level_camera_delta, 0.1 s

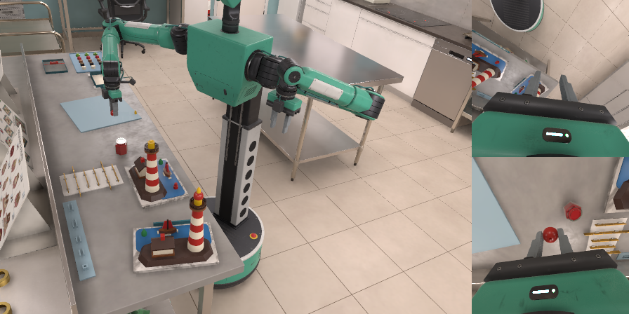R -480 901 1613, -1 100 -1, 55 0 -84, 30. L 220 674 1198, -1 100 1, 78 2 -63, 40. Base. Camera 1085, 6 56 82, 100 -10 0

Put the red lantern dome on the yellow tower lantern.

R529484457500498499470 L500500500 B500500500
